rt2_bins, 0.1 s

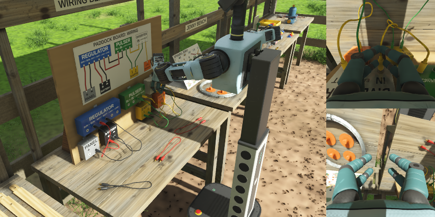R 298 -403 237, 7 2 -100, -18 98 1, 36, tips 19 -26 131, 19 26 131, -19 26 131, -19 -26 131. L 538 -13 204, 2 0 -100, 0 100 0, 0, tips 19 4 130, 19 -5 132, -19 -11 129, -19 12 130. Base. Camera -414 1303 992, 50 -71 -49, -83 -56 -2

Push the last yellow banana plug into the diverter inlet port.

0 128 128 128 128 128 128 173 128 128 128 128 128 128 128 128 128 128 128 128 129 128 128 127 128 129 255 128 128 129 128 128 128 128 128 128 128 128 128 128 128 128
